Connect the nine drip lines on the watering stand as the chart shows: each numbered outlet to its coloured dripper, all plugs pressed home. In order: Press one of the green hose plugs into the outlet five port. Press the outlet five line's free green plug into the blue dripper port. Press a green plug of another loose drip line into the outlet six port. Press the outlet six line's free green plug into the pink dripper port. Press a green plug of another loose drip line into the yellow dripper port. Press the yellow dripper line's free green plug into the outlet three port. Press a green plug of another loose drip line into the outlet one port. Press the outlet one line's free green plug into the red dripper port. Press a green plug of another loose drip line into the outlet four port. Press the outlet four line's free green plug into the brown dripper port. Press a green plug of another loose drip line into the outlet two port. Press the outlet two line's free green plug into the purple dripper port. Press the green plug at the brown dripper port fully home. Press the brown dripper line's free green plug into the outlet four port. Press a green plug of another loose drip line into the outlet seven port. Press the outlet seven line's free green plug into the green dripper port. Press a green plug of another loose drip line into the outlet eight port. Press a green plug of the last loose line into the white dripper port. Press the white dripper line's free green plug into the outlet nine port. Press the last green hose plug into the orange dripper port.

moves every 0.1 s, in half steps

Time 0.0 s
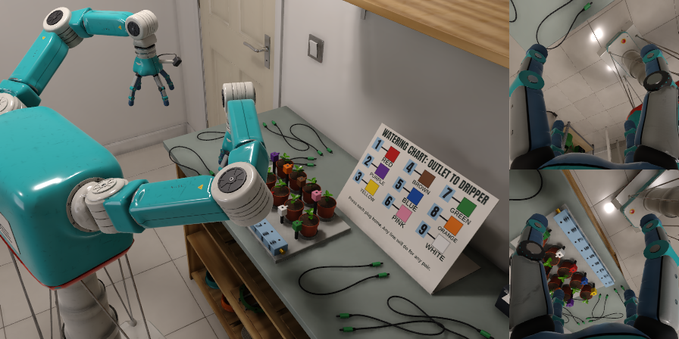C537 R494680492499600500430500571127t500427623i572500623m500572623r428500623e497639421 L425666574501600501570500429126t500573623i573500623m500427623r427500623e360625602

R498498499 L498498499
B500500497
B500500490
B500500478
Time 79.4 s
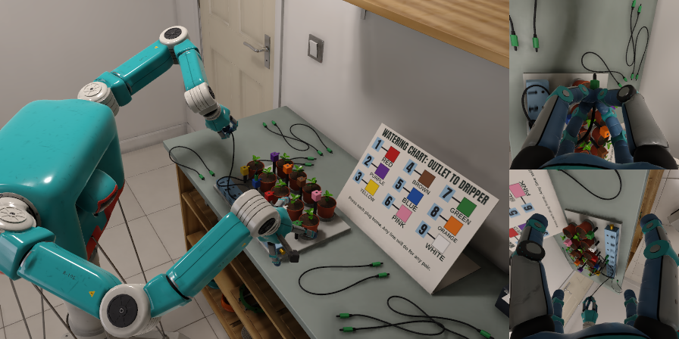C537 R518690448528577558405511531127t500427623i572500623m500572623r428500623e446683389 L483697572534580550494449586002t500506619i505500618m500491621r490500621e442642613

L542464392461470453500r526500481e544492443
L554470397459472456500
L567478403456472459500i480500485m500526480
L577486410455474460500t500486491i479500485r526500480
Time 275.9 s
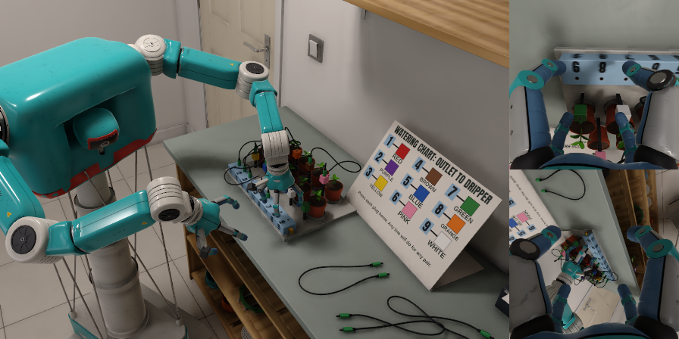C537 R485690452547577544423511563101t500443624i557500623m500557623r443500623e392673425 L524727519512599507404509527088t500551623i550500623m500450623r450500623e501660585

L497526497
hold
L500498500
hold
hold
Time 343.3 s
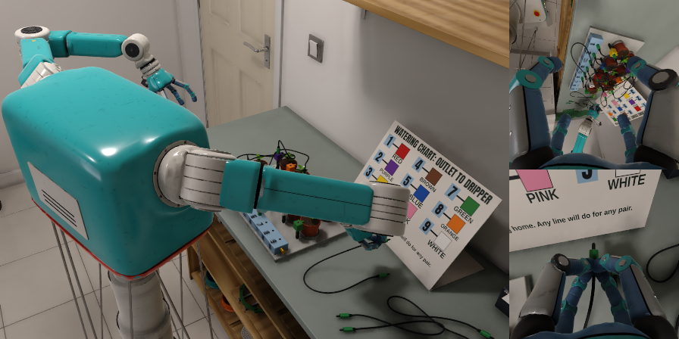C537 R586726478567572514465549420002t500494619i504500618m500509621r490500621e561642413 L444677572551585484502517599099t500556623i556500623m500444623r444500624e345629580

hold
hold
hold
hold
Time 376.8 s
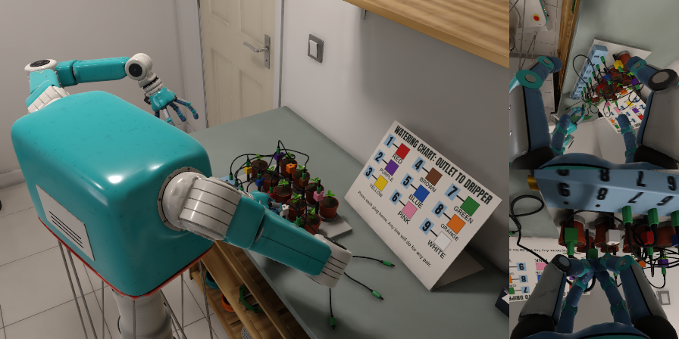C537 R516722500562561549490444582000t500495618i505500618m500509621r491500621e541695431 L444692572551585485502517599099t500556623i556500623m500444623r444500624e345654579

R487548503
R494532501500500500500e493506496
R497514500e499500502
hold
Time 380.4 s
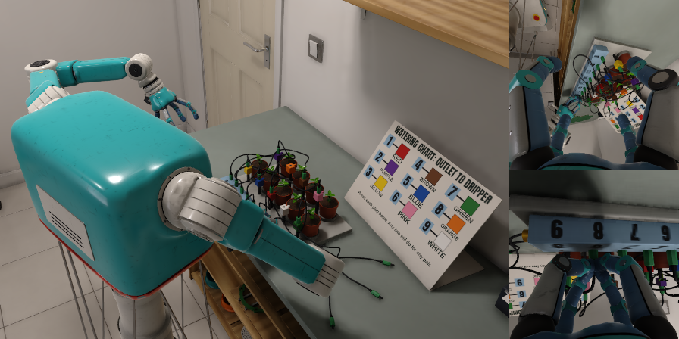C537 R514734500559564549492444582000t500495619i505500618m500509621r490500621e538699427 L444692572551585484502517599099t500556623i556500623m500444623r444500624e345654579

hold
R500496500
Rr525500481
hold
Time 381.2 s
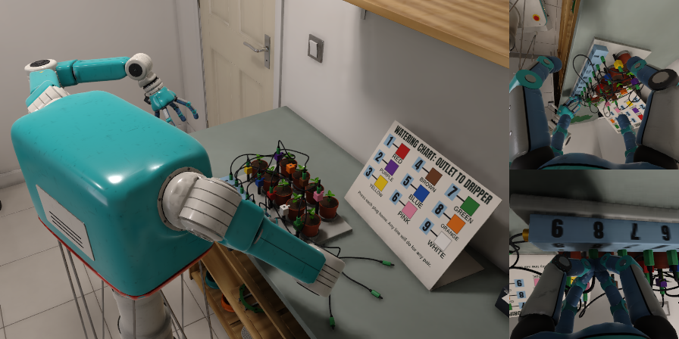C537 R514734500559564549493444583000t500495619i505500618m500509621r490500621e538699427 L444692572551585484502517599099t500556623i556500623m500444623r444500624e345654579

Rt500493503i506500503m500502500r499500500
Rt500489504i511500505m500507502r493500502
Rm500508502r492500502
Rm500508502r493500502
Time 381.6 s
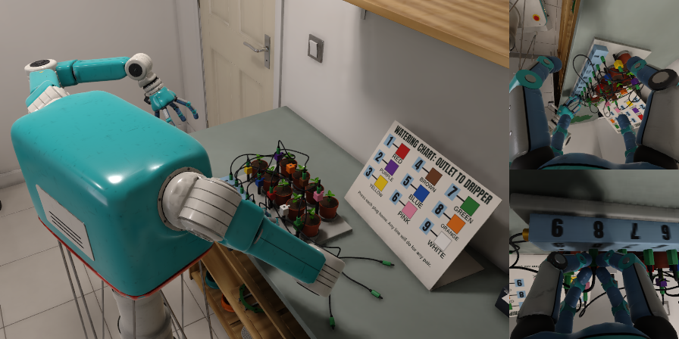C537 R514734500559564549493444582015t500485622i513500622m500513622r486500622e538699427 L444692572551585484502517599099t500556623i556500623m500444623r444500624e345654579

R496486492t500497501i504500501m500506501r495500501
R492466478m500502500r498500500e508492499
R505446460496498499500e523478488
R530432442489496494500i501500500e540460471
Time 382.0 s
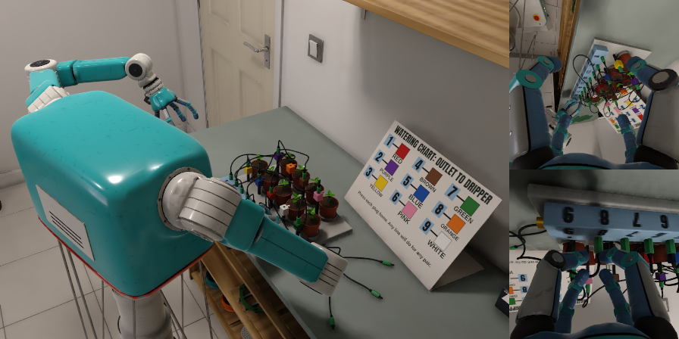C537 R514728496559565549492445583023t500483623i517500623m500518623r482500623e540696426 L444692572551585484502517599099t500556623i556500623m500444623r444500624e345654579

R540438445486494491500
R528462466485494493500
R517482486487494494500r501500500
R513488490489494494500
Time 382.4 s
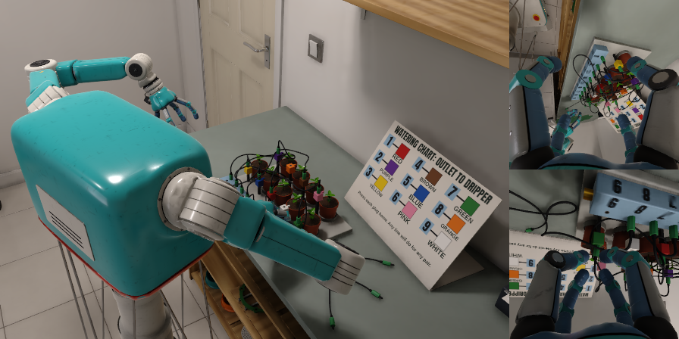C537 R520719488560566545485454588023t500483623i518500623m500518623r482500623e547689422 L444692572551585484502517599099t500556623i556500623m500444623r444500624e345654579

R513488490489494494500
R512488489487494494500
R513488490487496494500
R513488490488496495500e503496490
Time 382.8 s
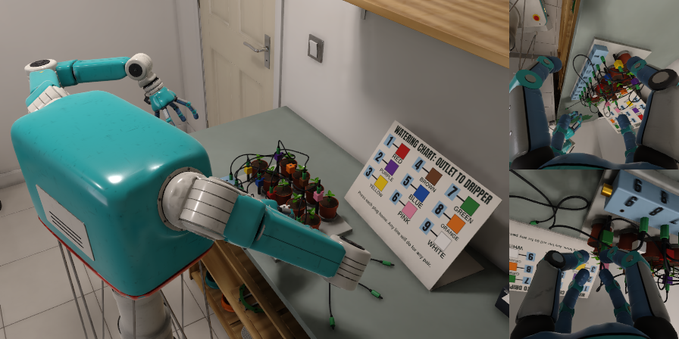C537 R523717486561568541480463591023t500483623i518500623m500518623r483500623e549685421 L444692572551585484502517599099t500556623i556500623m500444623r444500624e345654579

R515490489489494494500e492514475
R504488498489490494500e458560460
R502486501491490495500e403614438
R520486485485494493500t500493500i506500500m500506500r493500500e359636425
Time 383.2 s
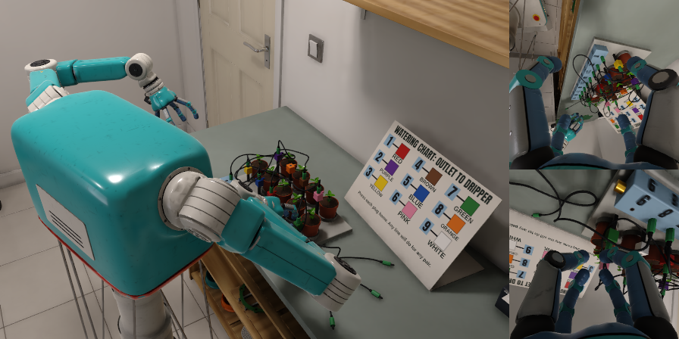C537 R525715486560569540473471592023t500483623i518500623m500518623r483500623e540698413 L444692572551585484502517599099t500556623i556500623m500444623r444500624e345654579

R541486469475492487500t500491500i509500500m500509500r491500500e349616440
R548482467469488484500m500508500e380574473
R547480474466484485500e437534495
R546480479465482486500e488506505
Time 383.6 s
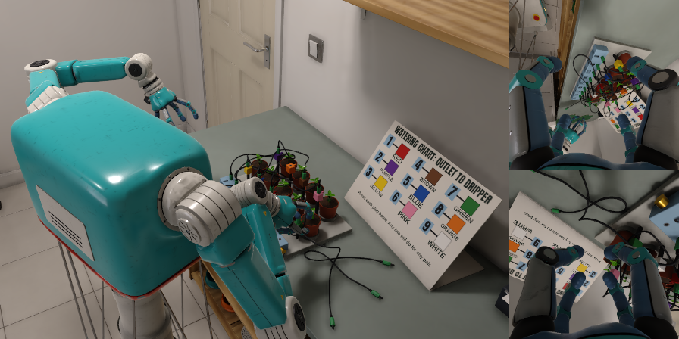C537 R534712479563572530463493593039t500474624i526500623m500526623r475500623e516715406 L444692572551585484502517599099t500556623i556500623m500444623r444500624e345654579

R556480476457478486500e471516520
R564480475452476486500e438530540
R570484475445472488500e436526556
R579488477435466491500e461512563
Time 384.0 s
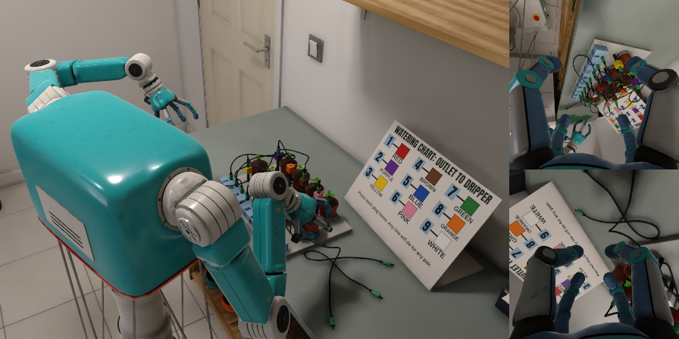C537 R547709474565574517448527581040t500474624i526500623m500527623r474500623e507719413 L444692572551585484502517599099t500556623i556500623m500444623r444500624e345654579

R586496483428462493500e494500560
R587504492427462494500e523488548
R585512500426460498500e547480531
R582520508428460503500e556476523
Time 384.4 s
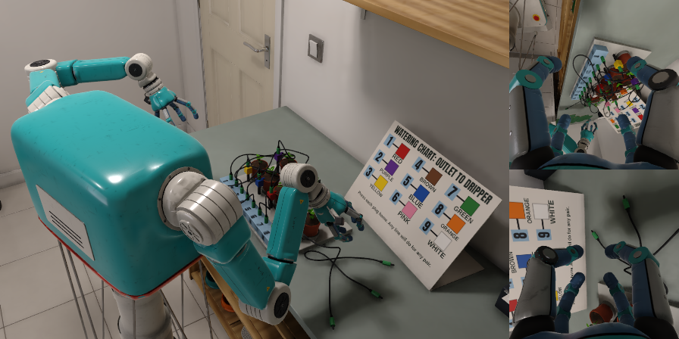C537 R566710472565576496431561539040t500474624i526500623m500527623r474500623e511717423 L444692572551585485502517599099t500556623i556500623m500444623r444500624e345654579

R579530511428460508500e540478533
R574538517430462512500e533476535
R569550523432462516500e545470527
R566560524438466519500e552466522
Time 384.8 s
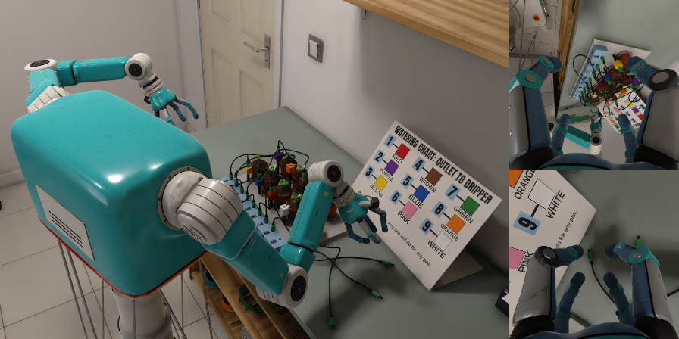C537 R582719475562574475422560483040t500474624i526500623m500527623r474500623e520711430 L444692572551585485502517599099t500556623i556500623m500444623r444500624e345654579

R559570520453474516500
R547578518478486508500
R531574513
R515560507
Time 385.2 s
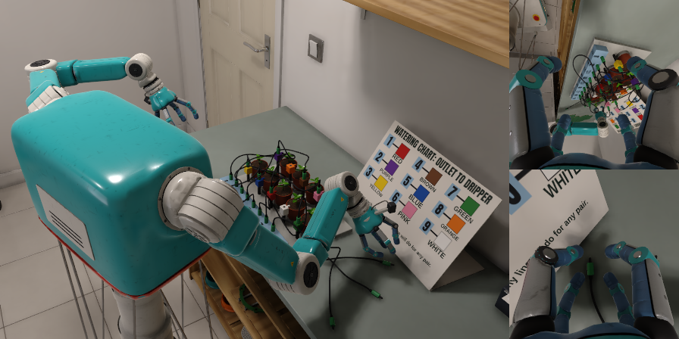C537 R592735478561572466421549462040t500474624i527500623m500527623r474500623e525707434 L444692572551585484502517599099t500556623i556500623m500444623r444500624e345654579

R505542504
R502518501
R500502500
hold
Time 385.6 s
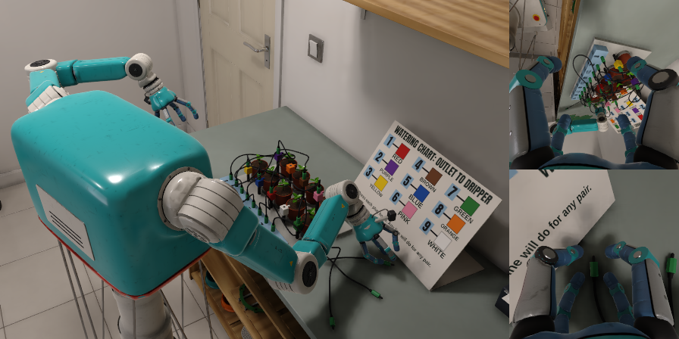C537 R593741479561572467421549462040t500474624i527500623m500527623r474500623e525707434 L444692572551585484502517599099t500556623i556500623m500444623r444500624e345654579

hold
R497498500t500506500i495500500m500495500r504500500
R494502501500498500500
R493506502500496500500t500506500i495500500m500495500r504500500
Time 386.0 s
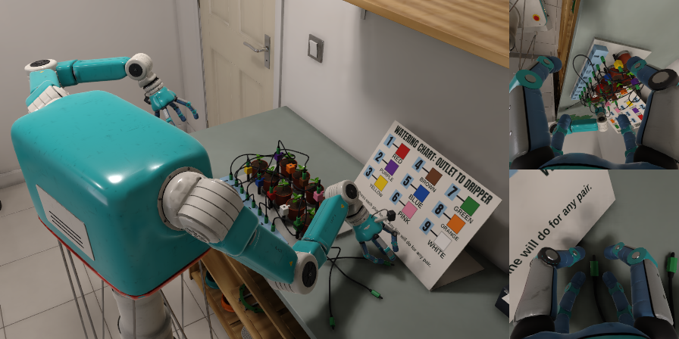C537 R593741479561572467422549462033t500478624i524500623m500524623r476500623e525707434 L444692572551585484502517599099t500556623i556500623m500444623r444500624e345654579

R492506504500496500500i495500500m500495500r505500500
R492506504500496500500t500506497i491500497m500492497r508500497
R496508502t500501500i498500500m500499500r501500500
R498510499m500500501r501500500
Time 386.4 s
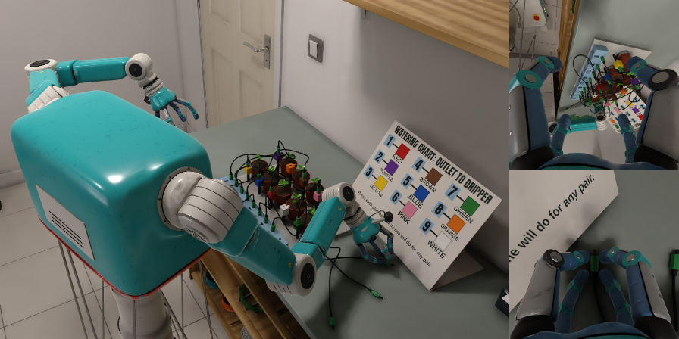C537 R592743480562572469423549460022t500483622i517500622m500518622r482500622e524708433 L444692572551585484502517599099t500556623i556500623m500444623r444500624e345654579

R498508499t500498501m500502501
R498508499r500500501
R498508499
R498510499
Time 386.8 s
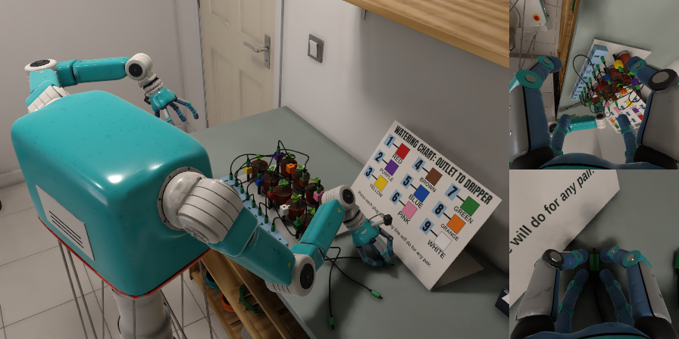C537 R592746480562572469423549460025t500481623i519500623m500519623r481500623e523708433 L444692572551585484502517599099t500556623i556500623m500444623r444500624e345654579

R500510500
R500510500
R498510499
R498496499
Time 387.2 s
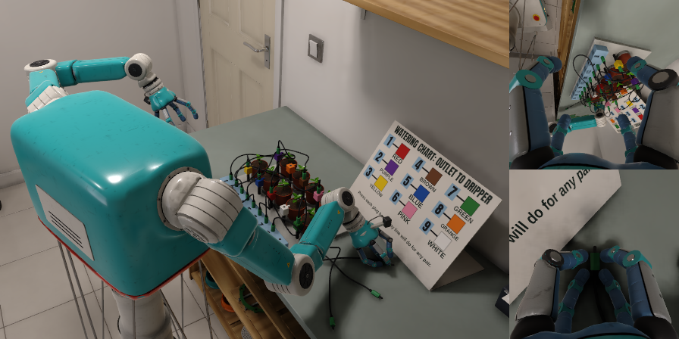C537 R592747480562572469423550460023t500481623i519500623m500517622r483500622e523709434 L444692572551585484502517599099t500556623i556500623m500444623r444500624e345654579

R500496497m500503502r497500501
hold
hold
hold
hold
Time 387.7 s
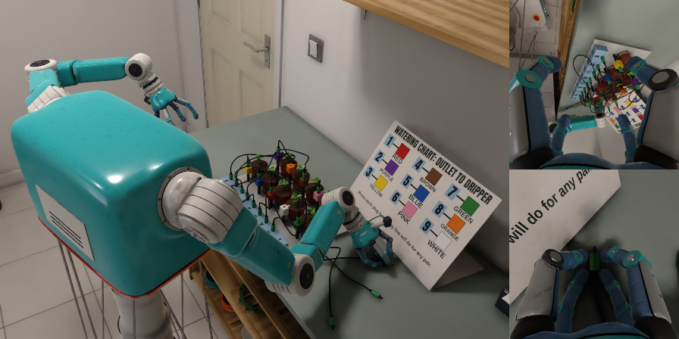C537 R592747480562572469423549460024t500481623i519500623m500518623r481500623e523708434 L444692572551585484502517599099t500556623i556500623m500444623r444500624e345654579

R500500500
R501504498500502500500t500503500i497500500m500499501r502500501
R501506498t500506498i491500497m500493497r508500497
R500506497t500512494i482500491m500484492r516500492
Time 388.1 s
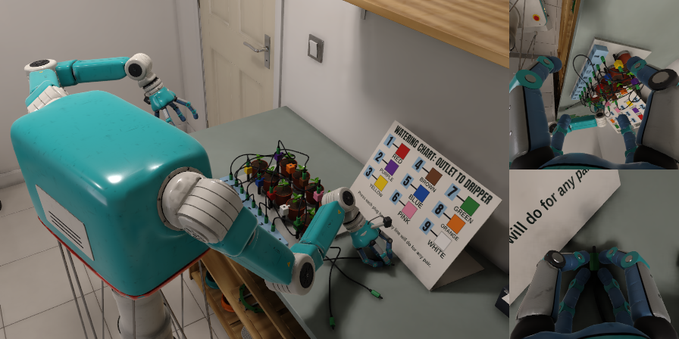C537 R592748480562572468422549461016t500485622i514500622m500514622r486500622e523708434 L444692572551585484502517599099t500556623i556500623m500444623r444500624e345654579

R500506497t500517490i475500484m500476485r524500485
R500502500t500514492i480500487
R497502500i484500490m500480487r521500487
R500502500t500508495i484500490m500480486r521500486
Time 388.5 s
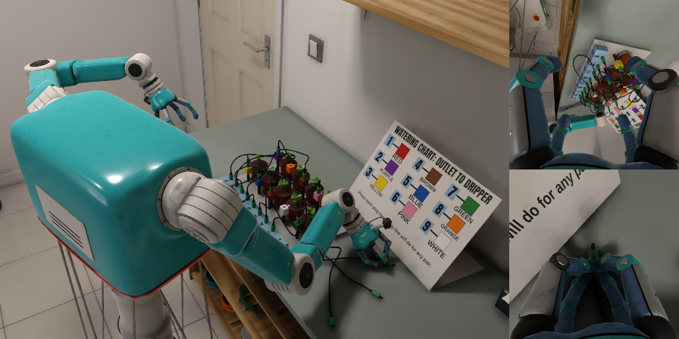C537 R592748480562572468422549461002t500494618i506500617m500509620r490500620e523708434 L444692572551585484502517599099t500556623i556500623m500444623r444500624e345654579

Rt500509494i483500488m500479485r522500484
Rt500510494i481500487m500477484r523500483
Rr524500483
R500498500
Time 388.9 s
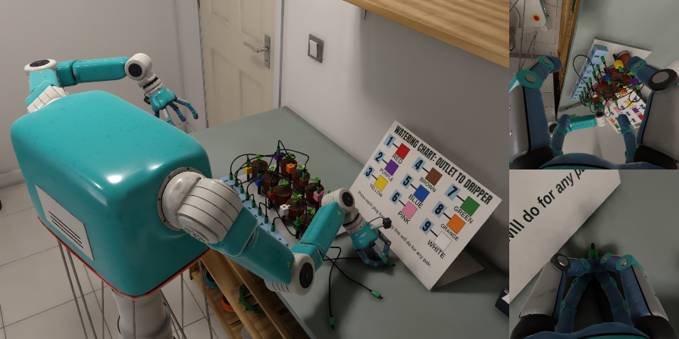C537 R592748480562572468422549461001t500495618i506500618m500509620r490500620e523708434 L444692572551585484502517599099t500556623i556500623m500444623r444500624e345654579

R500488500t500510493m500477483
R501478498m500477483r523500484
R500466497t500511493i481500486m500476482r524500483
R498462499
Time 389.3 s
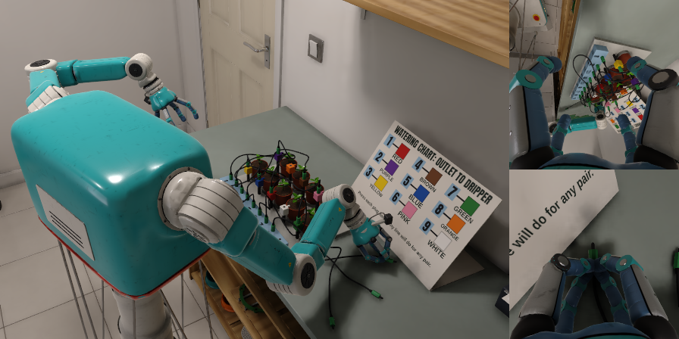C537 R592743480562572468422549461001t500495618i505500618m500509621r490500620e524708434 L444692572551585484502517599099t500556623i556500623m500444623r444500624e345654579

R498474499
Ri480500486r525500482
Rt500511492
hold
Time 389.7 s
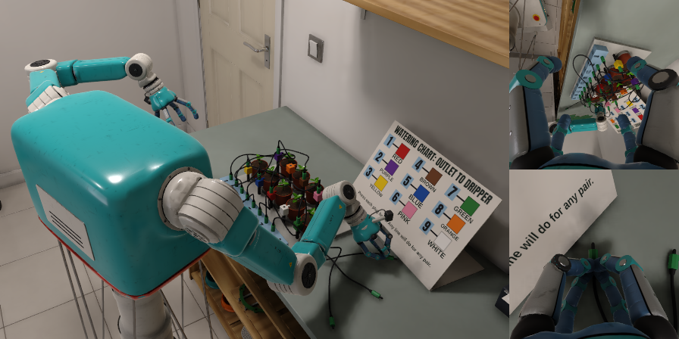C537 R592742480562572468422549461001t500495618i505500618m500509621r490500621e524708433 L444692572551585484502517599099t500556623i556500623m500444623r444500624e345654579

Rt500512492
hold
hold
Rm500475481
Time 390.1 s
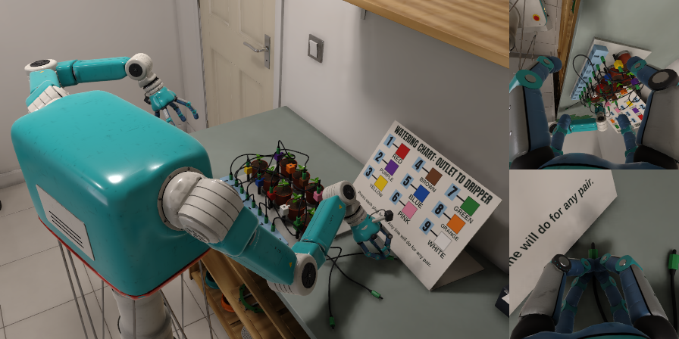C537 R592742480562572468422549461001t500495619i505500618m500509621r490500621e524708433 L444692572551585484502517599099t500556623i556500623m500444623r444500624e345654579

hold
hold
Ri479500485
hold
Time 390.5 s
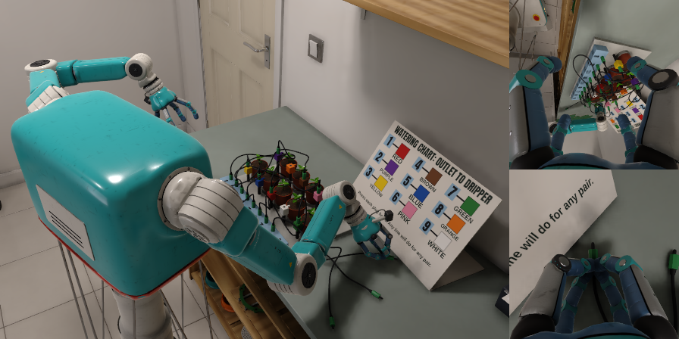C537 R592742480562572468422549461000t500495619i505500618m500509621r490500621e524708433 L444692572551585484502517599099t500556623i556500623m500444623r444500624e345654579

R500498500e518490491
Rr526500481e539478481
R500496500e548472477
Re548468480
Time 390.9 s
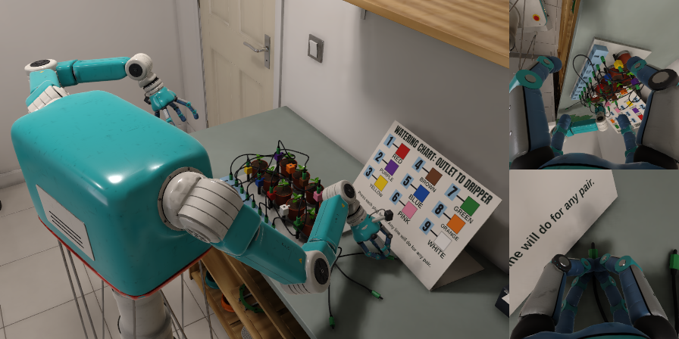C537 R592742480562572468422549461001t500495619i505500619m500509621r490500621e531704430 L444692572551585484502517599099t500556623i556500623m500444623r444500624e345654579

Re545466483
Re544462487
R497498500e542460490
Re540458492
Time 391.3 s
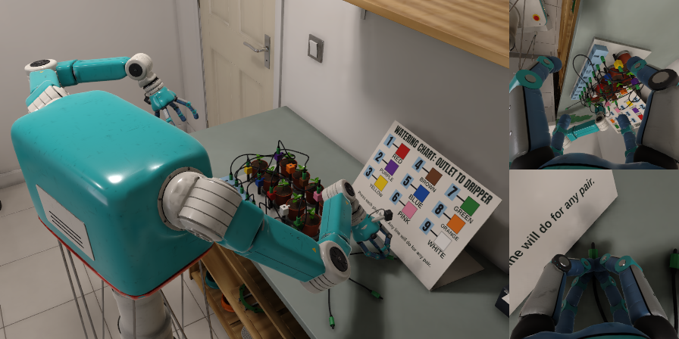C537 R592742480562571468423550461001t500495619i505500619m500509621r490500621e540696427 L444692572551585484502517599099t500556623i556500623m500444623r444500624e345654579

Re538456495
R500498500500500503500e535454498
Re533454501
R497498500e530454504
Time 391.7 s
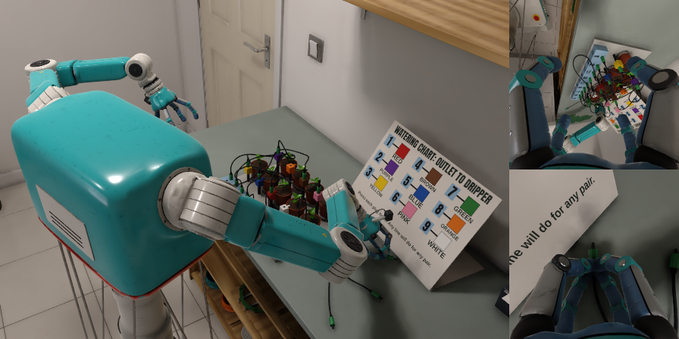C537 R592742480562572468422549461001t500495619i505500619m500509621r490500621e548687427 L444692572551585484502517599099t500556623i556500623m500444623r444500624e345654579

Re528450507
Re525450510
Re523450513
R498498499e520450517
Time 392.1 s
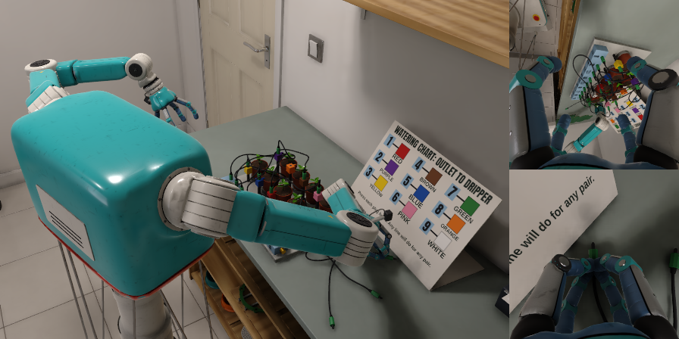C537 R592742480562572468422549460001t500495619i505500619m500509621r490500621e553676430 L444692572551585484502517599099t500556623i556500623m500444623r444500624e345654579

Re517450520
Re514452524
R497498500e511452525
Re507454529
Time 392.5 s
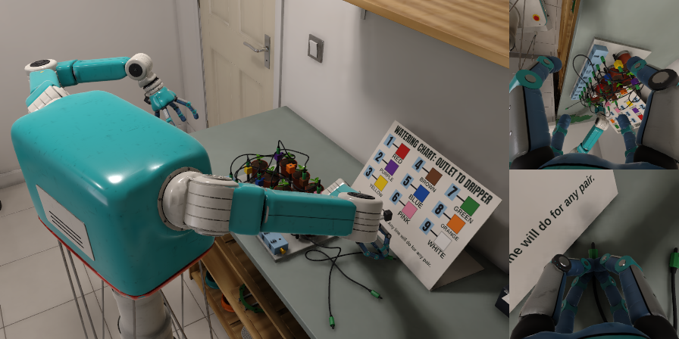C537 R592742480562572468423549460001t500495619i505500619m500509621r490500621e557666434 L444692572551585484502517599099t500556623i556500623m500444623r444500624e345654579

Re504454532
R497496500500500503500e503452531
Re500454531
R497498500e495456537
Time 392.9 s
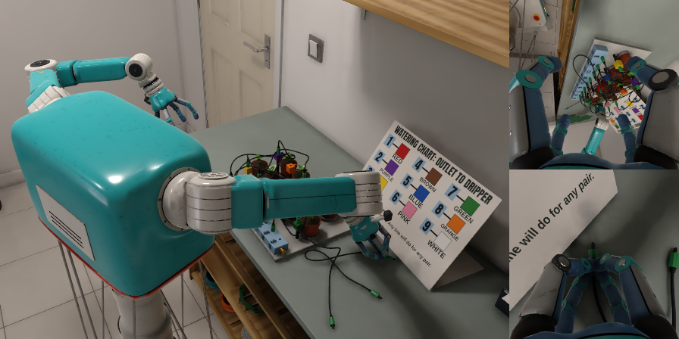C537 R592742480561572468422549460001t500495619i505500619m500509621r491500621e557656441 L444692572551585484502517599099t500556623i556500623m500444623r444500624e345654579

R496492499e494458532
R494472498e500460516
R485450496504502498500
R471426494515508494500
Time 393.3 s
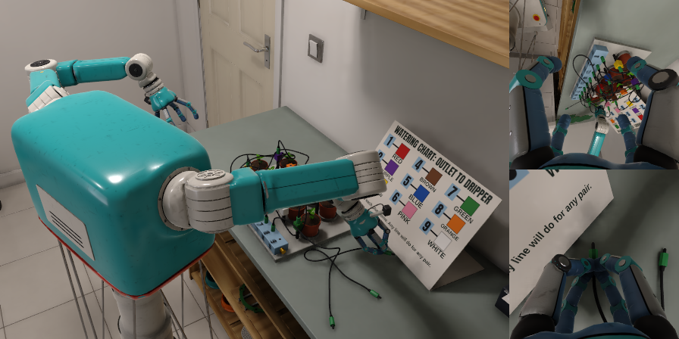C537 R590735480562572469422551463001t500495619i505500619m500509621r491500621e557647444 L444692572551585484502517599099t500556623i556500623m500444623r444500624e345654579

R457410493526514490500
R450406492535518490500
R445406491539520488500
R442410491541522488500
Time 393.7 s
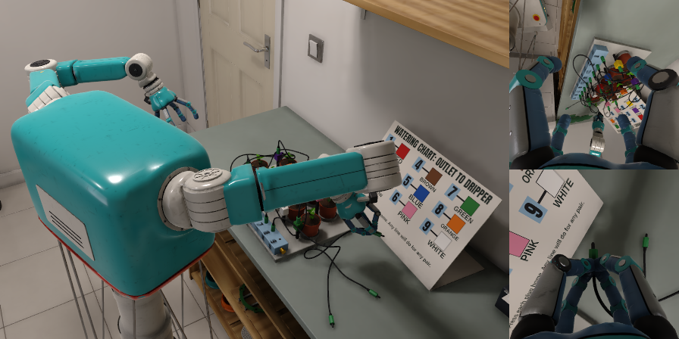C537 R579715478565573480424564488001t500495619i505500619m500509621r490500621e560633434 L444692572551585484502517599099t500556623i556500623m500444623r444500624e345654579

R438416493546526489500
R432422498552528491500e500462466
R425428503556530492500
R419438511562532494500e496476492
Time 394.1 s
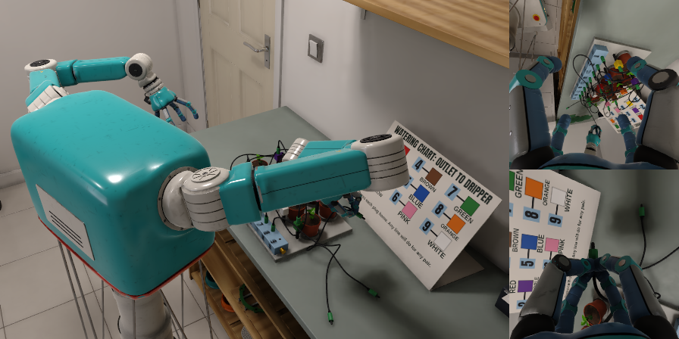C537 R564699479568574496430565530001t500495619i505500619m500509621r490500621e560625426 L444692572551585484502517599099t500556623i556500623m500444623r444500624e345654579

R411450517567534498500e496488507
R410464524567536501500e498504527
R406476532569536505500e496522549
R410488540570536509500e493538562
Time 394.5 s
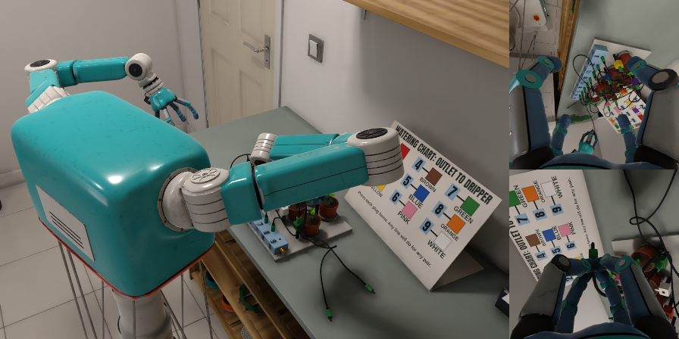C537 R545693485568571516443538573001t500495619i505500619m500509621r490500621e560625431 L444692572551585484502517599099t500556623i556500623m500444623r444500624e345654579

R413498545572536513500e489530574
R425510553573534516500e479534579
R437524560573532519500e477538575
R452544564569530523500e480560562
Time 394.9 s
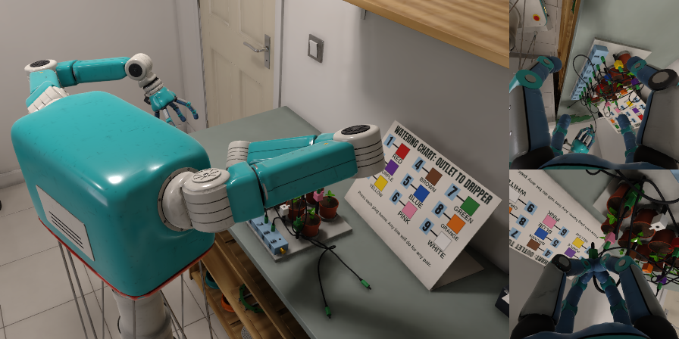C537 R529696498566565537463486592001t500495619i505500619m500509621r490500621e556633448 L444692572551585485502517599099t500556623i556500623m500444623r444500624e345655579

R464554569565526525500
R472566568556524526500
R479570563548518524500
R485568553531512516500
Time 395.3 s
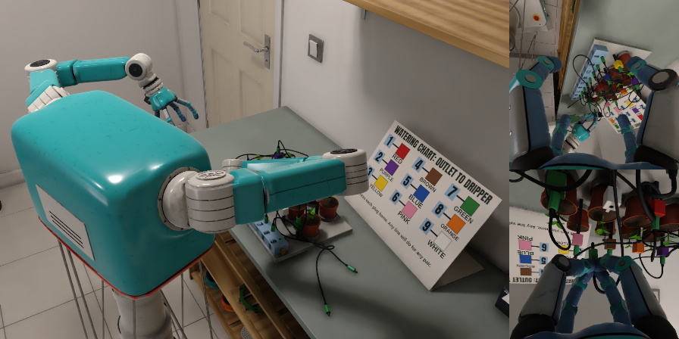C537 R524711513562560551483447583001t500495619i505500619m500509621r490500621e552652454 L444692572551585484502517599099t500556623i556500623m500444623r444500624e345654579

R491562539518506507500e480550517
R495550525
R498536512
R497520503
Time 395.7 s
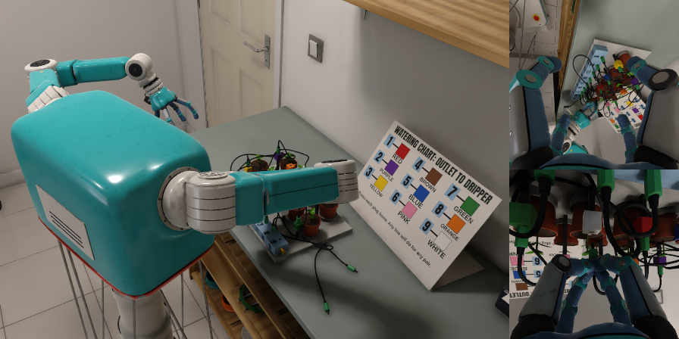C537 R523721518562558553485443581001t500495619i505500619m500509621r490500621e548660457 L444692572551585484502517599099t500556623i556500623m500444623r444500624e345654579

hold
hold
hold
hold
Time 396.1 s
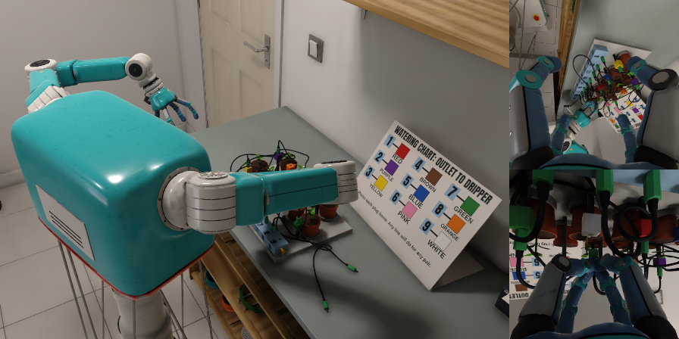C537 R522721518562558553485443581001t500495619i505500619m500509621r490500621e548661457 L444692572551585484502517599099t500556623i556500623m500444623r444500624e345654579

hold
hold
hold
hold
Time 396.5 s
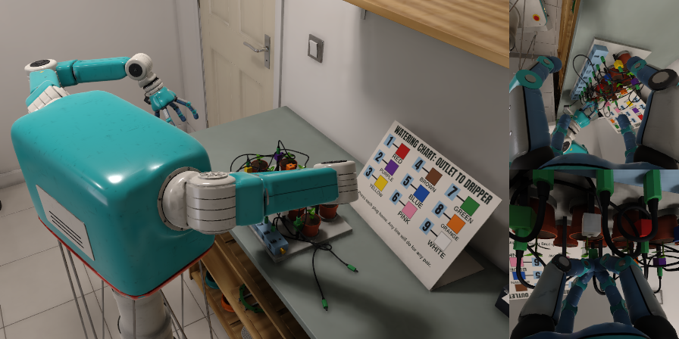C537 R522721518562558553485443581001t500495619i505500619m500509621r490500621e548661457 L444692572551585484502517599099t500556623i556500623m500444623r444500624e345654579

hold
hold
hold
hold
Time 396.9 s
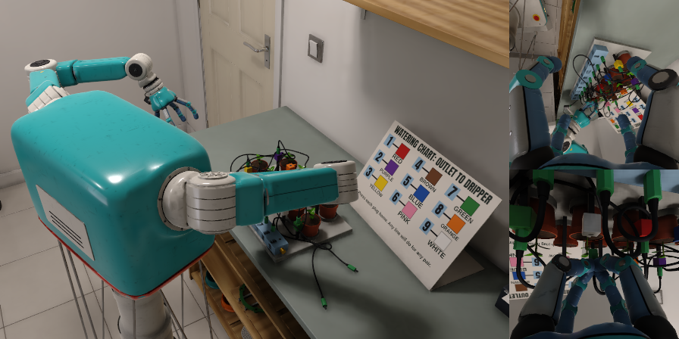C537 R523721518562558553485443581001t500495619i505500619m500509621r490500621e548661457 L444692572551585484502517599099t500556623i556500623m500444623r444500624e345654579

hold
hold
hold
hold
